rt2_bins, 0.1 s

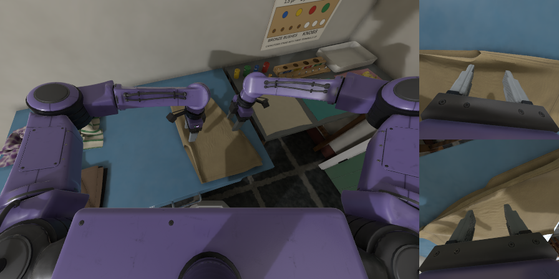R 505 -105 864, -7 23 -97, -97 -26 0, 60. L 452 84 865, -8 22 -97, 95 30 -1, 61. Base. Head 0 62. Camera 114 0 1432, 47 0 -88, 0 -100 0

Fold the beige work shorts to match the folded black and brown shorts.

0 128 128 124 128 128 128 91 128 128 124 128 128 128 91 128 128 128 128 128
